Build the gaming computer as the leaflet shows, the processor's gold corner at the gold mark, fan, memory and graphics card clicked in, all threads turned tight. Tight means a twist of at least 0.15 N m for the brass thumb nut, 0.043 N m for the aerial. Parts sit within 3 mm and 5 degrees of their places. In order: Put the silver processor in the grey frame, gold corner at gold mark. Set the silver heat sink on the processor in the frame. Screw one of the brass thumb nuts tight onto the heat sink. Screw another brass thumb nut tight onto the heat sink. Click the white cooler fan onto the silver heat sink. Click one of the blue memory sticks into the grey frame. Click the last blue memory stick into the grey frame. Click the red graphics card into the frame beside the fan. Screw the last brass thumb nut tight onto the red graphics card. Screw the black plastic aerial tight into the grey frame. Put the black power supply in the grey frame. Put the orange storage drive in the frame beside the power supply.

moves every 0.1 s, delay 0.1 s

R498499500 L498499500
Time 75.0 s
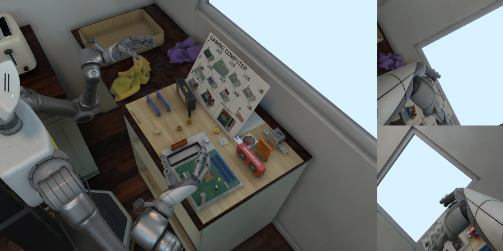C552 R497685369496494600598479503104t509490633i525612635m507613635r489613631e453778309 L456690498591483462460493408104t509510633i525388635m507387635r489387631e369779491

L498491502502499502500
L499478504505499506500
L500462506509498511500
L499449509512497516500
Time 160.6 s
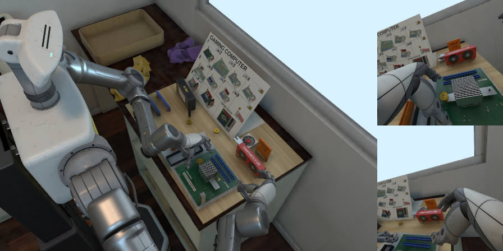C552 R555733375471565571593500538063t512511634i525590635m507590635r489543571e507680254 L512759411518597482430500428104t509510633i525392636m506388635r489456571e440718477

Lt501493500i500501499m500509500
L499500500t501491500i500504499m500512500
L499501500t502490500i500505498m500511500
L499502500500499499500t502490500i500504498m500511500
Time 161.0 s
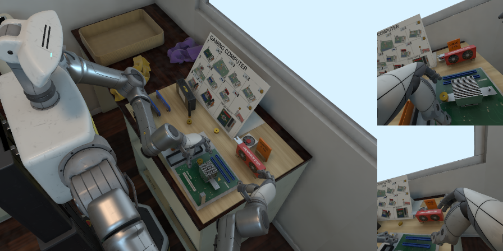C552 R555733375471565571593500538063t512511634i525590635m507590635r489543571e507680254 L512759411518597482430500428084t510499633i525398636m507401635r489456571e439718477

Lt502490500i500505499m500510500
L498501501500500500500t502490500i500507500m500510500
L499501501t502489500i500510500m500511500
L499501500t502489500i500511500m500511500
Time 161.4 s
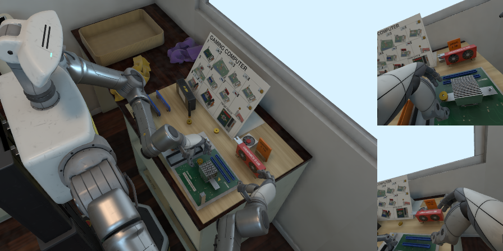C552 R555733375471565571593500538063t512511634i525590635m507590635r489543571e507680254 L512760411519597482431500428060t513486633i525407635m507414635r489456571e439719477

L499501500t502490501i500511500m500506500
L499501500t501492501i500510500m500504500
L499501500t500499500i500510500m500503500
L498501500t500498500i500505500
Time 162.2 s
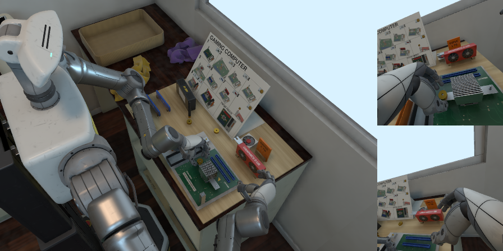C552 R555733375471565571593500538063t512511634i525590635m507590635r489543571e507680254 L513762411519597482431500428035t514474634i525422635m507424635r489456571e439719477

L499501500t500492498i500504500m500504499r500500498
L499501500t500501500i500501500m500500501r500500499
L498501500t500498500i500501500m500501500
L498501500t499504501m500498500r500500501
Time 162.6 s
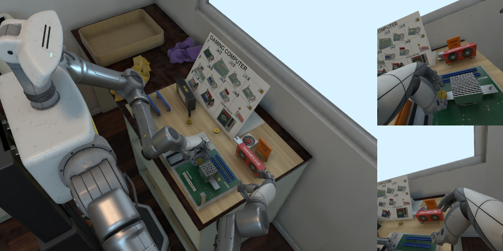C552 R555733375471565571593500538063t512511634i525590635m507590635r489543571e507680254 L513763411519597482431500428032t515472633i525424635m507425635r489457570e438720477

L499501501r500500501
L499501501
hold
hold
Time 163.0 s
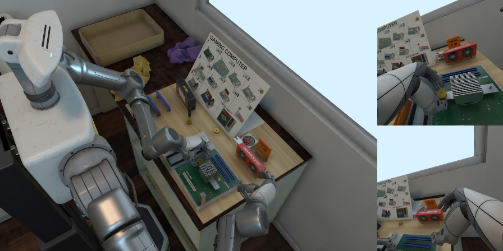C552 R555733375471565571593500538063t512511634i525590635m507590635r489543571e507680254 L513763411519597482431500428034t514474634i525424635m507424635r489457571e438720477

hold
L499500500t500497500i500502500m500502500
Lt501495500i500503500m500504500
Li500503500
L498499500t501496500i500503500m500504500
Lt501497500i500503500m500504500
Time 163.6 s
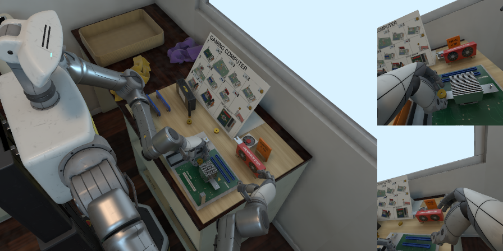C552 R555733375471565571593500538063t512511634i525590635m507590635r489543571e507680254 L513763411519597482431500428026t515470634i525427635m507428635r489457571e438720476

Lt500497500i500503500m500504500
Lt500499500i500503500m500504500
Lt500502500i500503500m500504500
Li500503500m500499500
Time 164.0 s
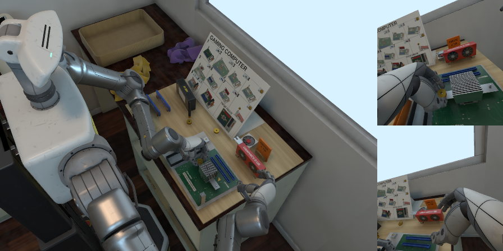C552 R555733375471565571593500538063t512511634i525590635m507590635r489543571e507680254 L513763411519597482431500428021t515469634i525432635m507433635r489457571e438720476

Li500504500m500499500
L499499500500503500500
L499499500500508500500t500494499i500501499m500503499
L499499500500512500500t502482495i499507497m500508497r500500497e501487516
L499499500500515499500t503473491i498512496m500512495
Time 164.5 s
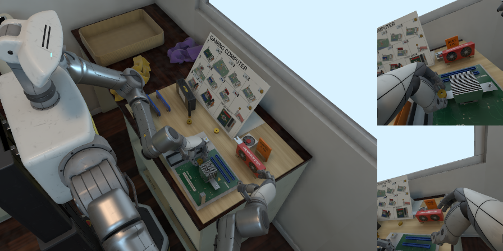C552 R555733375471565571592500538063t512511634i525590635m507590635r489543571e507680254 L513764411517597481426500433019t516468634i526433635m507433635r489457571e438718480

L500499501499517499500t501481494i498510497m500509496r500500497
L500498501499517500500t501482494r500500497
L500498501500517500500t501479492i498511496m499509496r500500497
L500499500500517500500t502476491i498513496m499510496r500500497e502482517
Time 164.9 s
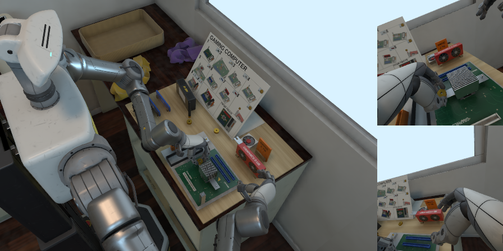C552 R555733375471565571592500538063t512511634i525590635m507590635r489543571e507680254 L513764411512597478412500453016t516466634i525433635m507435634r489456567e437712487

L500498500499517500500t502473489i498514495m500511495r500499497
L500498500499517500500t502473489r500499497
L500498500500517500500t502474490r500499497
L500498500500516500500t502474489m500511496e504481512
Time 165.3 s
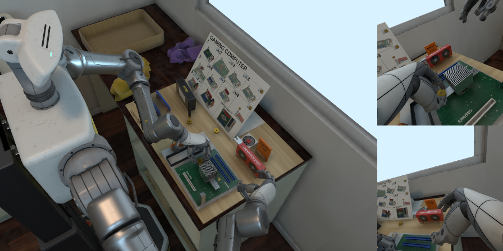C552 R555733375471565571593500538063t512511634i525590635m507590635r489543571e507680254 L513764411506597475403500476015t516465633i525434635m506435634r489455563e438705493

L501498500499516499500t502474489r500499498
L501498500499515499500t502474489
L500498500500512500500t501473489r499498499
L500498499500508500500t501473489m501509496
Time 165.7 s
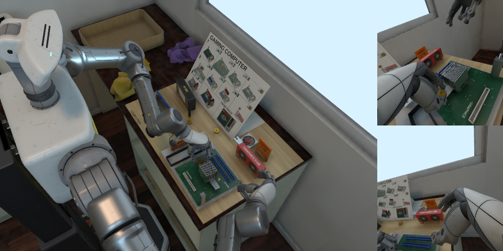C552 R555733375471565571593500538063t512511634i525590635m507590635r489543571e507679254 L513764411501597475400501497014t516466633i525434635m506436634r489454560e439698497

L500498499499505500500t501473489
Lt501473489
Lt501473489
Lt501473489
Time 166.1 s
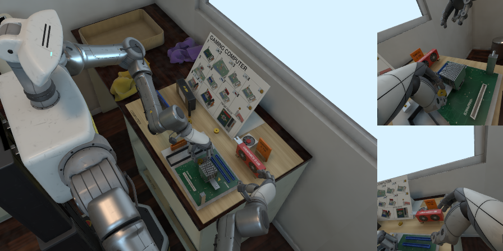C552 R555733375471565571593500538063t512511634i525590635m507590635r489543571e507679254 L513764412500597474400500503015t516466633i525434635m506436634r488453560e439697498

L499499500500500500500t501473489
Lt501473489
Lt501473489
Lt501473489
L499499500500500500500t501473489
Lt500473489
Lt500473489
Lt500473489
Lt500474490i498513495
Lt500487496i499506498m500504498
Lt500501500i499500500m500501500
Li500499500m500499500
hold
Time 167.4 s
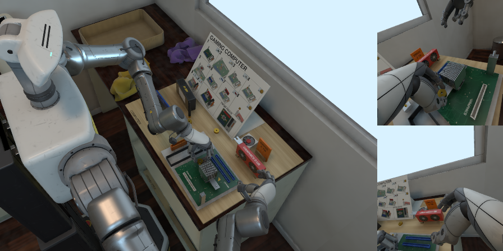C552 R555733375471565571593500538063t512511634i525590635m507590635r489543571e507679254 L513764412500597475400500502018t516468634i525433635m506435634r488453560e439697498

Lt500500499i500499500m500499500
Li500499500m500498500
Lt499504500i500494500m500494500r500501501
Lt499506501i500494500m501491501r500502505
Lt499505501m501492501r501503507
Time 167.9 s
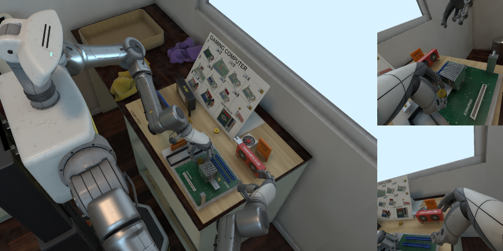C552 R555733375471565571593500538063t512511634i525590635m507590635r489543571e507680254 L513764411499597475400500502028t515472633i525427635m506428634r488454562e439697498

Lm501497501r501502507
Lt500500501r500501506
hold
Lt500499500r500500502
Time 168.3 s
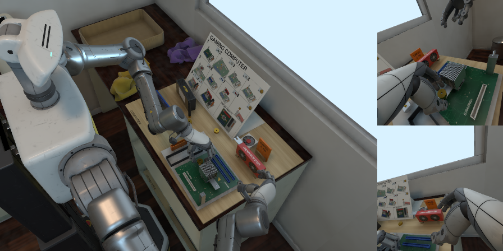C552 R555733375471565571593500538063t512511634i525590635m507590635r489543571e507680254 L513764411499597475400500502032t514474635i525426635m507425635r489456571e439697498

Li500499500
hold
L499499500500497499500
L499498498499492499500
L499498498499487500500
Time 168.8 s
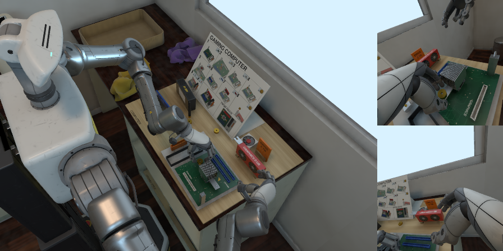C552 R555733375471565571593500538063t512511634i525590635m507590635r489543571e507680254 L513763411501597474400501497032t515473634i525425635m507425635r489456571e438699497

L498498499500483500500
L498499499500481500500
L497499499500481500500e500518485
L498499499501481499500
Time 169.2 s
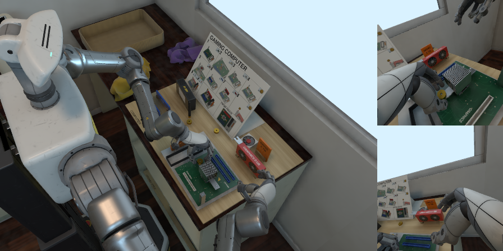C552 R555733375471565571593500538063t512511634i525590635m507590635r489543571e507680254 L513763411508596474404500471032t515473634i525425635m507425635r489456571e437707492

L498500500501481500500
L498500500500481500500
L497499499500481500500e503516480
L497499499501482500500
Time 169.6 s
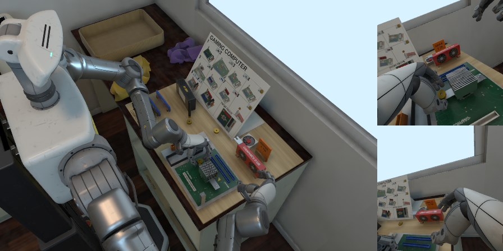C552 R555733375471565571593500538063t512511634i525590635m507590635r489543571e507680254 L513763411514596477416500446032t515473634i525425635m507425635r489456571e437715484

L498499499501483500500
L498500499501486500500
L499500500501489500500
L499499500500493500500
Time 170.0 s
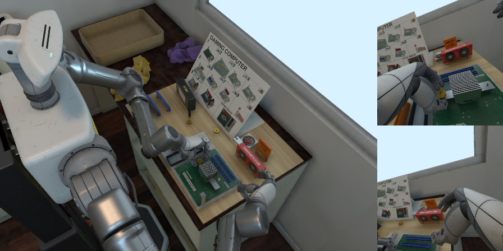C552 R555733375471565571593500538063t512511634i525590635m507590635r489543571e507680254 L513763411518596481429500430032t515473634i525425635m507425635r489456571e437720477

hold
hold
Lt500499500i500499500
L498500501501500500500t501496500i500503500m500504500
L498501502t501495500i500504500m500505500
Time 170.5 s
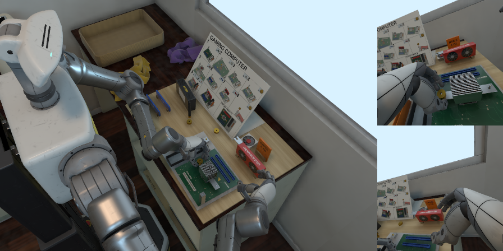C552 R555733375471565571593500538063t512511634i525590635m507590635r489543571e507680254 L513763411519597482431500428030t515472634i525425635m507426635r489456571e438721476

Lt501495500m500505500
Lt501496500i500504500m500505500
Lt501496500i500504500m500505500
Lt500501500i500504500m500502500
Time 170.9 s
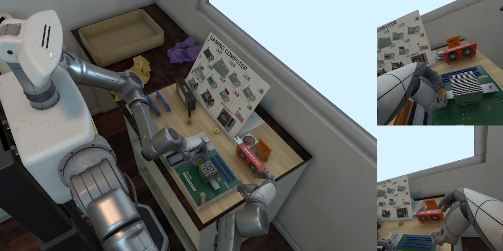C552 R555733375471565571593500538063t512511634i525590635m507590635r489543571e507680254 L512763411519597482431500428020t516468635i525431635m507432636r489456571e437721476

Li500504501m499500500
Li500504500
Li500506500
L499499500500501499500t501493499i500504499m500504499
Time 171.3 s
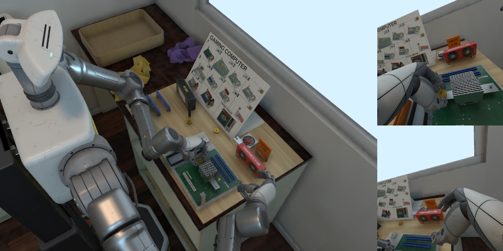C552 R555733375471565571593500538063t512511634i525590635m507590635r489543571e507680254 L513764411519597482431500428020t515469634i526434636m506432636r489456571e437721476

L499499500500504500500t501485496i499507497m500507497r500500497e503494506
L498499500500508500500t501484496i498507497m500507497e503490510
L499499501500512500500t501483495i498508497m500508497r500500497
L499498501500515500500t502481493i498510496m500509496r500500497
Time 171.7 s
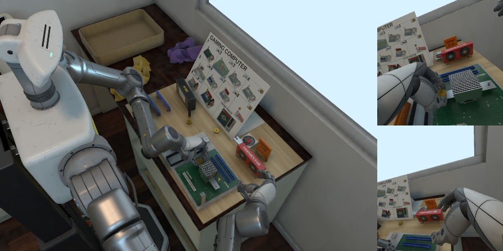C552 R555733375471565571593500538063t512511634i525590635m507590635r489543571e507680254 L513764411517597481423500436016t516466634i526435635m507433635r489456568e438718480

L499498501500517500500t502478492i498512496m500511496r500500497
L500498501500517500500t502475491i498513496m499512495r500500497
L500498502500517500500t503472489i497515495m499513494r500499497e501482519
L499498502500517499500t503471488i497515494m500513494r500499497
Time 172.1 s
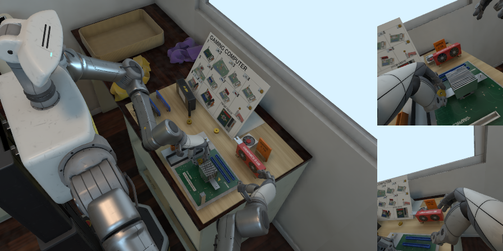C552 R555733375471565571593500538063t512511634i525590635m507590635r489543571e507680254 L513764411511597478410500456015t516466634i525435635m506434635r489456564e438712487

L499498502499517499500t503470488r500499497
L500498502499518500500t503470488r500499498
L500498502500518500500t502470488e504479516
L500498502500517500500t502470488i498515494r500498499
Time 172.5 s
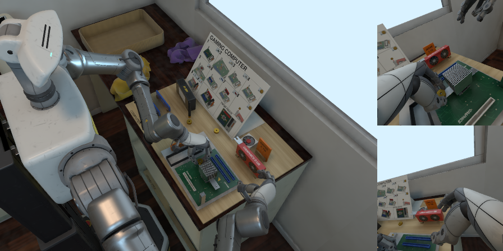C552 R555733375471565571593500538063t512511634i525590635m507590635r489543571e507680254 L513764411506597476402501479016t516467634i525435635m507434634r489455561e438705493

L500498502500516500500t502470488
L500498500499515500500t502470488
L500498500499512500500t502470488m499510496
L499498499500509500500t502470488
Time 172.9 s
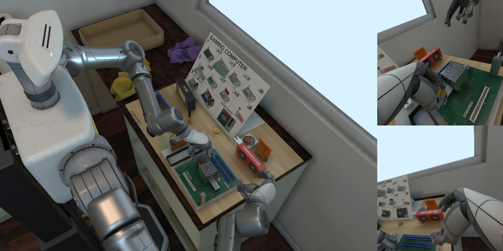C552 R555733375471565571592500538063t512511634i525590635m507590635r489543571e507680254 L513764412500597475400500499015t516466634i526435635m506436634r489453560e439699497

Lt502470488
Lt502470488
Lt502471488
Lt502471488
Lt501477492i498512496m500507497
Lt500492498i499504499m500503499
Lt500501500i500499500m500499500
hold
L499499500i500499500m500499500
Lt500500499i500499500m500499500
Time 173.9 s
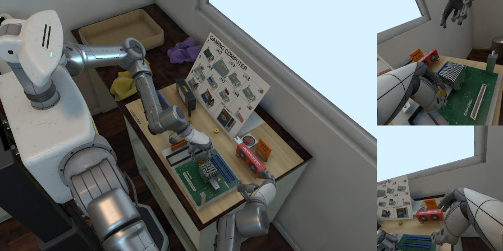C552 R555733375471565571593500538063t512511634i525590635m507590635r489543571e507680254 L513763411499597475400500503019t515469634i526433636m505434634r489453560e440697498

Lt500502500i500497500m500497500
Lt499505500i500493500m501492500r500502503
Lt499506500i500493500m501490501r500503507
Lt499503500m501494501r500503507
Lm501499501r500501506
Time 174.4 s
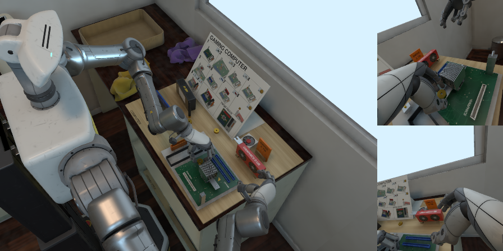C552 R555733375471565571593500538063t512511634i525590635m507590635r489543571e507680254 L513763411499597475400500503032t515474634i526427635m506425635r489456565e440697498

Lr500500504
Lr500500503
Li500498500
hold
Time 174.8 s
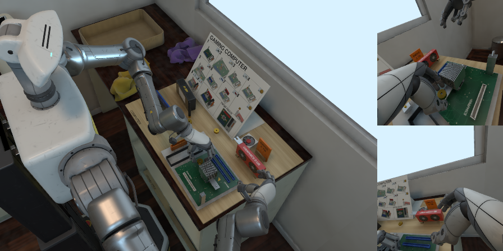C552 R555733375471565571592500538063t512511634i525590635m507590635r489543571e507680254 L513763411500597475400500503032t515474634i525425635m507425636r489456571e439697498

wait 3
L499499499
hold
hold
R498498500
R498494500e502494501 L499494500500501500500e502491500
R499486500e502487502 L499486500e502483500
R499478500e502479501 L499478500i501499500e502477500
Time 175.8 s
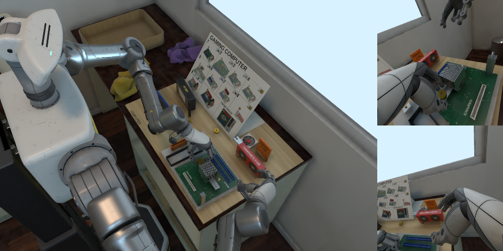C552 R555730375471565571593500538063t512511634i525590635m507590635r489543571e507677254 L513761411499597475400500504032t515474634i525425635m507425636r489456571e440694498

R498473500e502475501 L498473499e502475501
R498472500e502475501 L499472499e502475501
R498475500e502477501 L499475501e501476501
R498479501e502479502 L499478501i500501500e501478500
